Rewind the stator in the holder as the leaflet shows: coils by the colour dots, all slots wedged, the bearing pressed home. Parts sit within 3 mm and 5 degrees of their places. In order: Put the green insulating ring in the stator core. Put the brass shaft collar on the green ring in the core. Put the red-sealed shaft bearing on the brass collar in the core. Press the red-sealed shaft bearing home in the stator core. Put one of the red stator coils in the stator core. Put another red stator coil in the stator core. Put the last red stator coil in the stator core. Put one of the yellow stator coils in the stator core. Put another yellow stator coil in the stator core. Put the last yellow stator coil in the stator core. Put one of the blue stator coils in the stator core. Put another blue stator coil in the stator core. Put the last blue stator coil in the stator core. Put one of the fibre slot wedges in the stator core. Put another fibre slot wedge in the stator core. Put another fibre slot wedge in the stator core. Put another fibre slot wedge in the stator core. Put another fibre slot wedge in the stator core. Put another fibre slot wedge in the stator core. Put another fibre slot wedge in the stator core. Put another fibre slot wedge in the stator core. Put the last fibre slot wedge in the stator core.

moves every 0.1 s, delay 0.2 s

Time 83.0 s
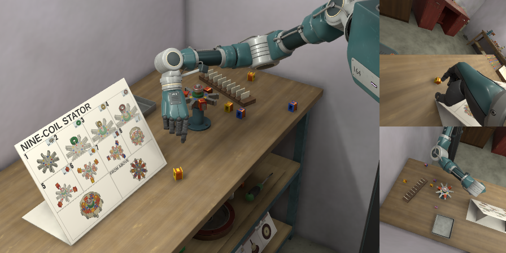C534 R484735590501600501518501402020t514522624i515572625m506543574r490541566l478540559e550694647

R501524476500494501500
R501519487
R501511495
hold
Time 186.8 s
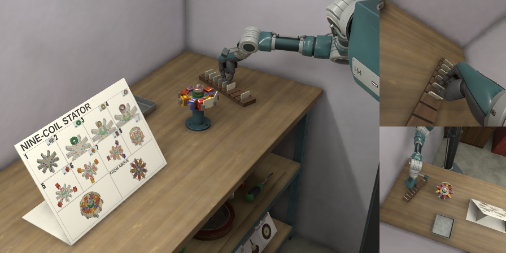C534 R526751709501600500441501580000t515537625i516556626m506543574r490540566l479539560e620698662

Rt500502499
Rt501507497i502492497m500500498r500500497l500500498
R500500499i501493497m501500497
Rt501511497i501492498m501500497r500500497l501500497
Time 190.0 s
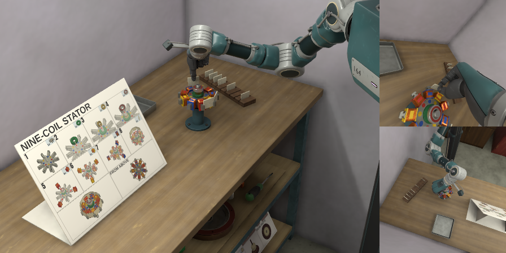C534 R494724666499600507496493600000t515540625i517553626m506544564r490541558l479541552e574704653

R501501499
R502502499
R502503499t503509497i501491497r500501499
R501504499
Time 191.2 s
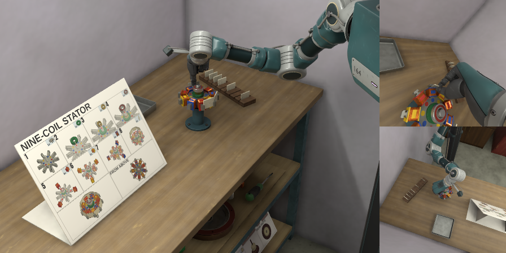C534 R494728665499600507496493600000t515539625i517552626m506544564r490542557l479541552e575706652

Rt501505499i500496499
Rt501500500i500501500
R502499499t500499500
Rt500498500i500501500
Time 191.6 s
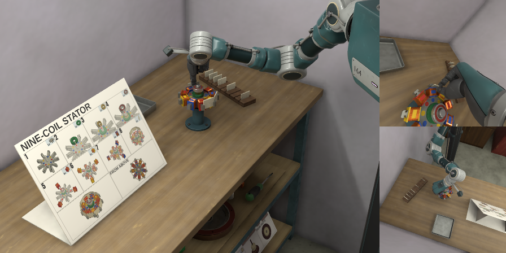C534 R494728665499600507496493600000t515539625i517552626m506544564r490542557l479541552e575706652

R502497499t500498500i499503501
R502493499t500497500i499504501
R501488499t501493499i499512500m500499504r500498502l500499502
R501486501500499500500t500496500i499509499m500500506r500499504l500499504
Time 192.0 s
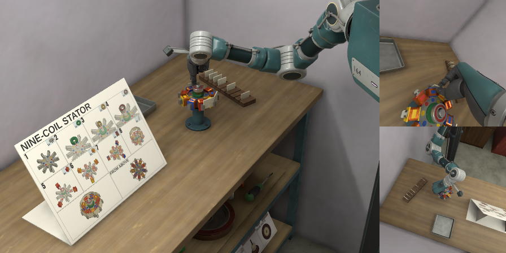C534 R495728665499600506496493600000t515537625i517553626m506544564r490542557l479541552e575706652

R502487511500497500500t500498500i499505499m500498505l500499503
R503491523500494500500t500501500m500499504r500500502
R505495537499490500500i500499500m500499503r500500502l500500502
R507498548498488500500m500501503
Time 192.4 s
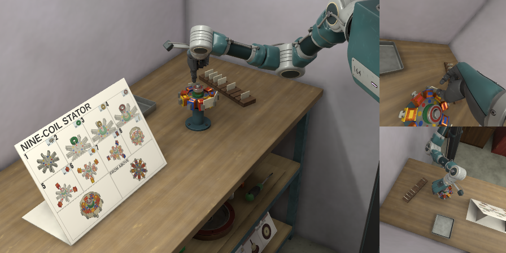C534 R495723667499600507494493600006t515532625i516562626m507543570r490541561l478540555e574704654

R511502552498486500500m500501502r500500502
R515507551499486500500m500501502r500500502l500500502
R522514547499486500500r500500502
R528521542499486500500r500500502
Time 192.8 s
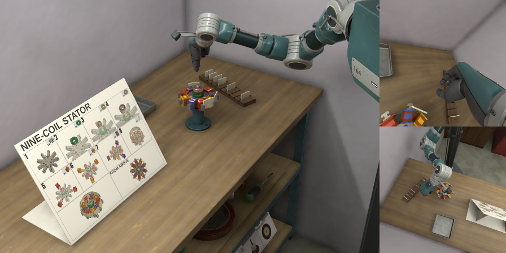C534 R497723685499600504477496597004t515533625i516561626m507543573r490541563l478540557e584700662

R534526535499485499500l501500501e543499504
R537529530499486499500r500499501e543498501
R536530526499486500500l501499501
R532530523499488500500
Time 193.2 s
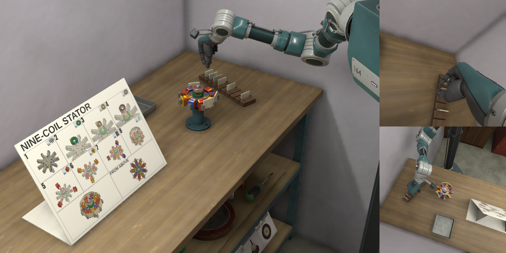C534 R508731703500600501457499590004t515533625i516561626m507544574r490541565l478540559e600699665

R523526516500492500500
R513521509500495500500
R505512503
hold
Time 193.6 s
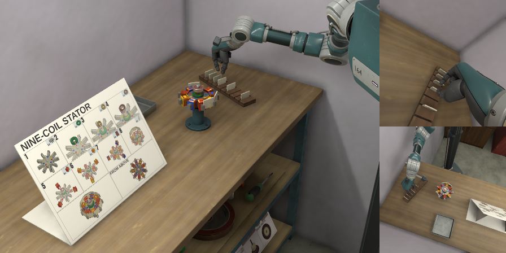C534 R521743713500600500443500582004t515533625i516561626m507544574r490540566l479539560e614699663

R500500498
hold
hold
hold
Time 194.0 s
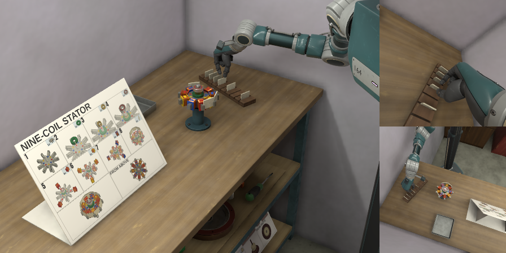C534 R522747714500600500441500581004t515533625i516561626m507544574r490540566l479539560e615699663

R500506500
R500512500t500503500i500497500
R500514499500500499500t500505500i501495500
R500511498t500505500i501494500
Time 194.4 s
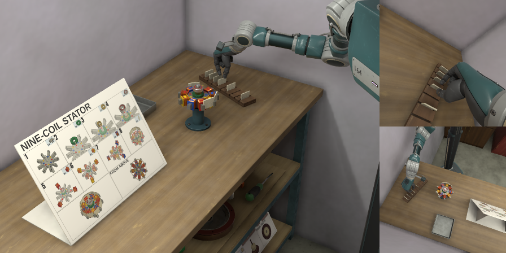C534 R522748714500600500441500581004t515533625i516561626m507544574r490540566l479539560e614700663

Rt500505500i501494500
Rt500505500i500494500
Rt500505500
R501500499t500504498i500495498l500500499
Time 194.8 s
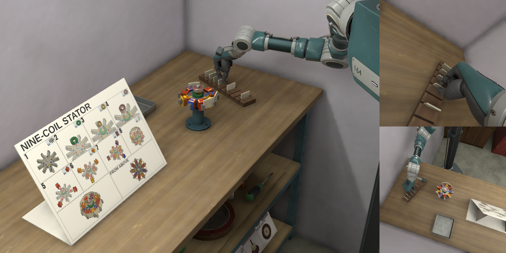C534 R522752714501600500441501581000t515538625i517555626m507544574r490540566l479539560e614701662

Rt501508497i502493497m500500497r500500497l500500498
Ri501494497l501500497
Ri501496498m500500497r500500497
Rm500500497r500500497l501500497
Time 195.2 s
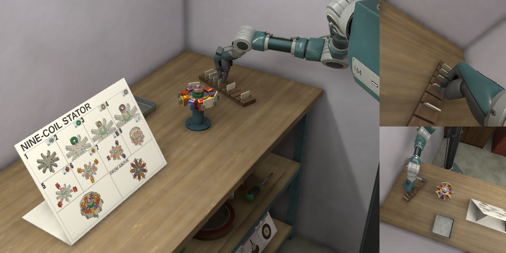C534 R522752714501600500441501581000t515538625i517551625m507544573r490540564l479539558e614701662

R500498499
R500491498500499500500m500500497r500500497l500500498
R497481496500498500500
R487473490501494501500m500500497r500501498l500501498
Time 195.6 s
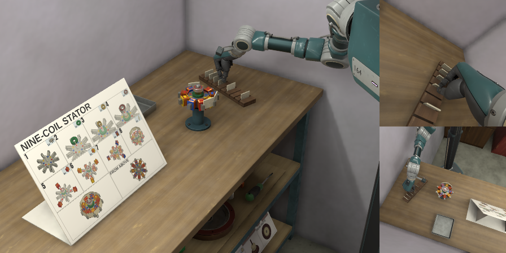C534 R522752714501600500441501581000t515538625i517551625m507544569r491540561l479539555e614701662

R476470483501489501500
R468470478501486501500e484486515
R464470475500485501500m500501498r499501499l500501499
R462471474500484501500
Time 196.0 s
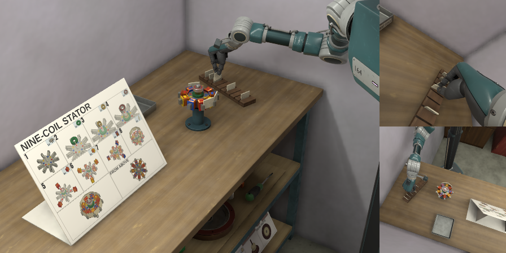C534 R516741709500600501433500574000t515538625i517551625m507544566r491540559l479540553e612698664

R462471473501484501500
R464473471501485501500t501509497r500501499
R466475467500485501500
R471479462500485501500
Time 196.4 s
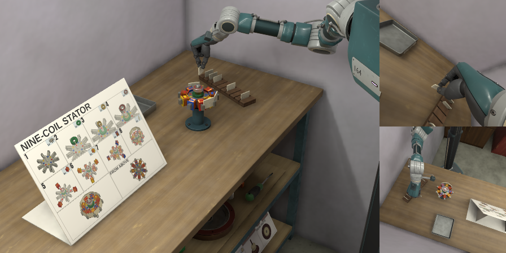C534 R499729699499600502418498557000t515538625i517551625m507545564r490541558l479541553e603692670

R476483457500485502500e483489506
R483489451500485502500
R488493448500484502500
R492497447500484501500
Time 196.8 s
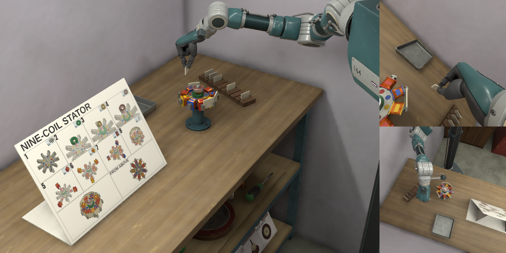C534 R487721683497600502408496538000t515538625i517551625m507545564r490542557l479541552e594688673

R494499447500485501500
R495500450500486501500
R496502455499487501500
R498505468499491501500
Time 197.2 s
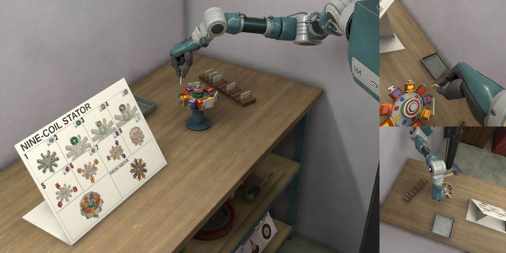C534 R483721661495600502402495517000t515538625i517551625m507545564r490542557l479541552e590687673

R501508481500495501500
R502506491
hold
hold
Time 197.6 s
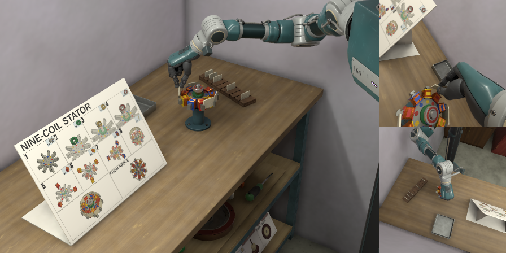C534 R482723650494600501400494505000t515538625i517551625m507545564r490542557l479541552e588688672

hold
hold
Rt502509497i500497499l500501500
R502499500
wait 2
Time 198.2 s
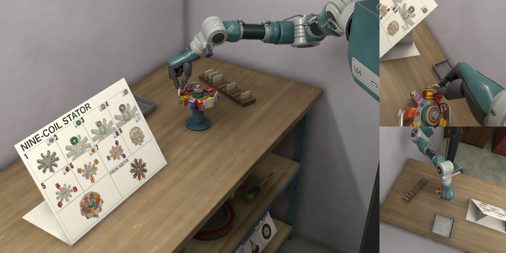C534 R482723649494600501400494505000t515538625i517551625m507545564r490542557l479541552e588688672

hold
R501500499499500498500
R501502499499501495500
R501502500499501495500
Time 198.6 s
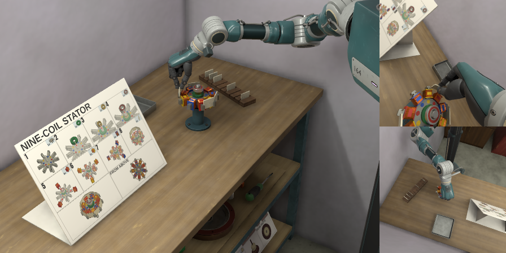C534 R482723650494600501400494505000t515538625i517551625m507545564r490542557l478542552e588688672

hold
R502501499
hold
R502502499
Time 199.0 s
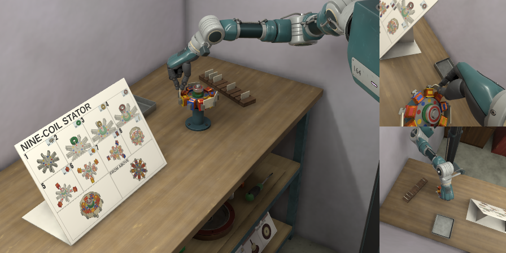C534 R482724650500600499400500506000t515538625i517551625m507545564r490542557l478542552e586687673

R501503500
R501504500
R502504500
R502504499
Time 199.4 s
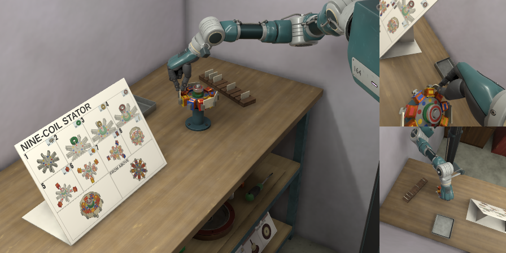C534 R482726650499600499400499506000t515538625i517551626m507545564r490542557l478542552e586687672

R502505499
R501504499
R501504500
R501503500
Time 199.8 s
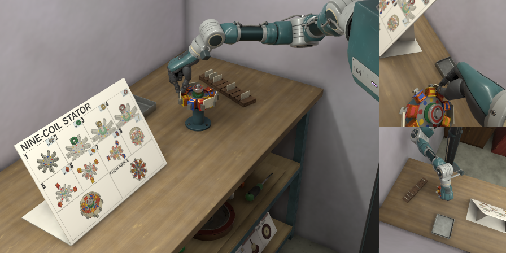C534 R482728650499600499400499506000t515538625i517552626m507545564r490542557l478542552e586688672

hold
R501500499
R501500499
hold
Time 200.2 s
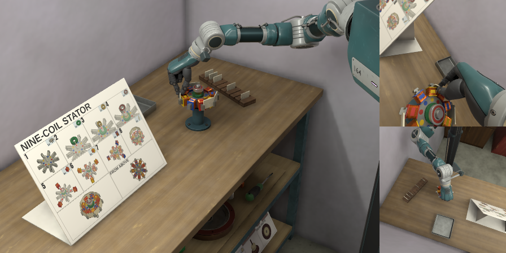C534 R482729650499600499400499506000t515538625i517552626m507545564r490542557l478542552e587688672

hold
R502499499t501505499i500498500
Rt500499500i500501500
R501498499
R501497499t500498500i500501500
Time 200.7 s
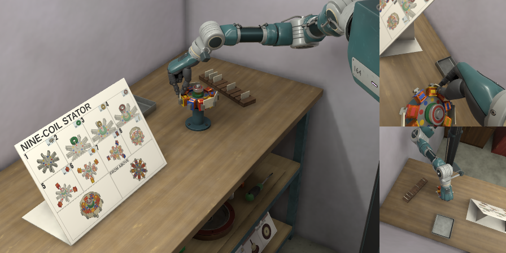C534 R482729650499600499400499506000t515539625i516553626m507545564r490542557l478542552e587689672

R501495499t501497500i500501500
R501493499t501497500i500502500
R501489499t500494500i499508500m500499503r500499502l500499502
R502487501t500497500i499507500m500498504r500499504l500500503
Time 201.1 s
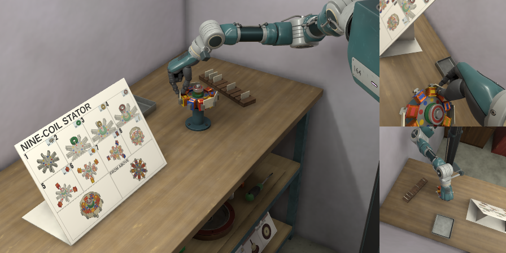C534 R482728650499600499400499506000t515536625i516554626m507545564r490542557l478542552e586688672

R506488509500503500500t500499500m500500503l500498505
R511491518500506500500m500498504l500499503
R517494531500511500500t500501500m500499504r500500502
R522497540500514500500m500499504r500500502l501500502
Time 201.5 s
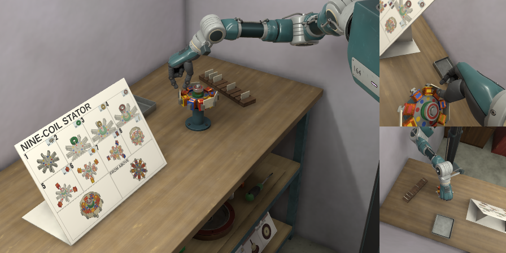C534 R483723652499600499400499509005t515532625i516561626m507544568r490541561l478540556e587687673

R525499545500516500500i500499500r500500502
R525500547501516499500m500501502r500500502
R525500547501516499500r500500502
R524501547501516500500r500500502l500499501e520502499
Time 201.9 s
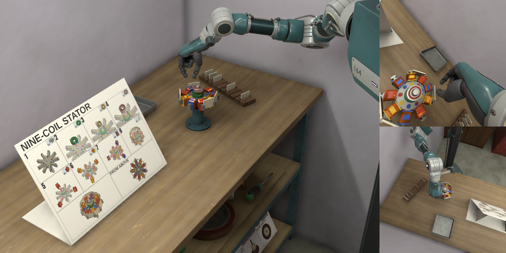C534 R491722667499600499403499526004t515533625i516561626m507542572r490541563l479540558e597689672

R524505547501516500500m499501501
R524508547501516499500r500499501
R524514545500517499500
R523519543500517499500
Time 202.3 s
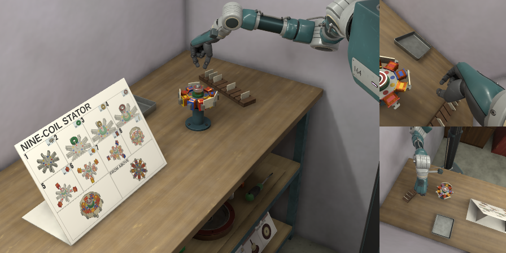C534 R503724689499600500413500550004t515533625i516560626m506544574r490541565l478539560e605691671

R521525540501516500500
R520528539501516500500
R518530535501515499500
R516529531501514499500
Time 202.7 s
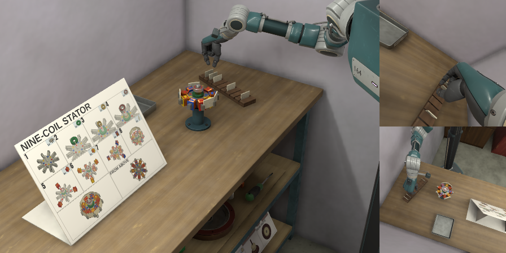C534 R512733707500600499428500569004t515533625i516560626m506544574r490540566l478539560e610694669

R511526521501510500500
R506520511500505500500e497503497
R503511504500502500500e498499500
hold
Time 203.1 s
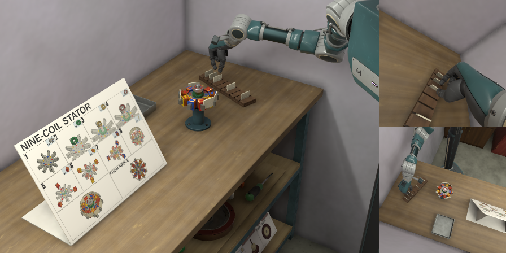C534 R518745719501600499440501580004t515533625i516560626m506544574r490540566l478539560e610697666

hold
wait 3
R499500498
hold
hold
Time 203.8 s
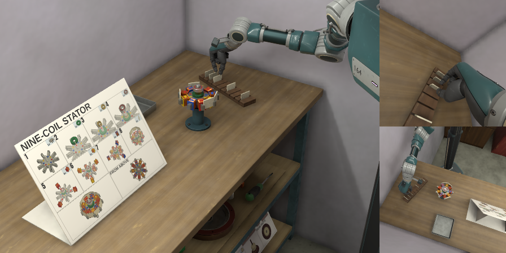C534 R519747719501600499441501581004t515533625i516560626m506544574r490540566l478539560e609697666

hold
R501505499
R501512499t500503500i501496500
R501514499t500506500i501494500
R500510499i501493500
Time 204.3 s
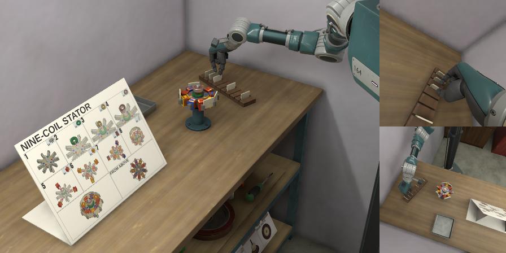C534 R518747719501600499441501581004t515533625i516560626m506544574r490540566l478539560e609697665

R500505499t500505499i501493499
Rt500505500i500495499
Rt500503499i500495499
Rt500507497i501491497m500500497r500501498l501501498
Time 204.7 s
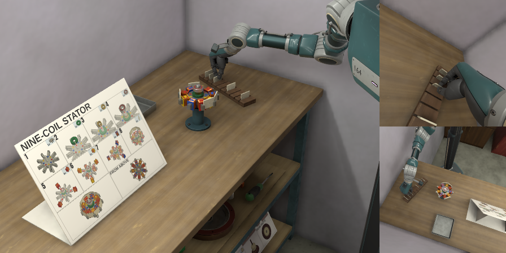C534 R518752719501600499441501581000t515538625i517554626m506544574r490540566l478539560e609699664

Rt501507497r500500497
Rt501509497i502491497m501500497r500500497l501500497
Rm501500497r500500497l500500497
Rm500500497r500500497
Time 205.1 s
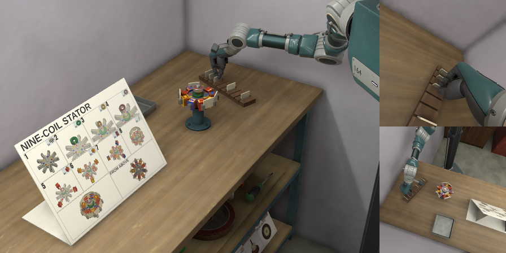C534 R518752719501600499441501581000t515539624i516552626m506544572r490540564l479540558e608699664

R500498499500499500500
R500490497m500500497r500500497l500501498
R498480494
R491472482501498500500m500500497r500501498l500501498
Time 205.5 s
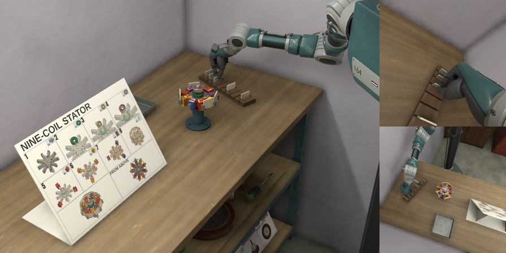C534 R518752719501600499441501581000t516539624i517553626m506544569r490540561l479540555e609699664

R483469469501497501500
R478471459501496501500
R476474455501496500500t501508498r499501499
R475476453500496500500e484498503
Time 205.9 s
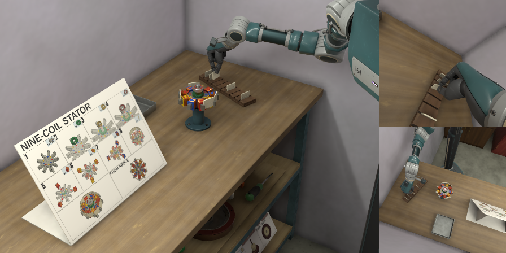C534 R515742713500600500439500579000t515539624i517552626m506544565r490541558l478541553e609698665

R475478452500496501500e482498503
R475480451500495501500
R475482451500495501500
R475483451501496501500
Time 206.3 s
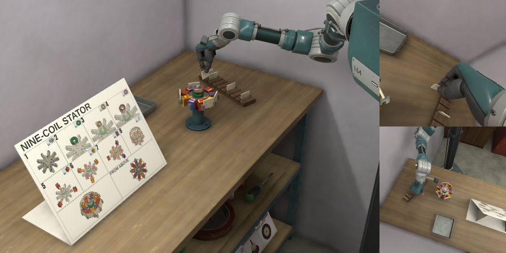C534 R505733697499600501435499576000t515539624i517552626m506544565r490542558l478541553e603698666

R475484451501496501500
R476485453500496500500
R478488457500496500500
R484496468e479499497
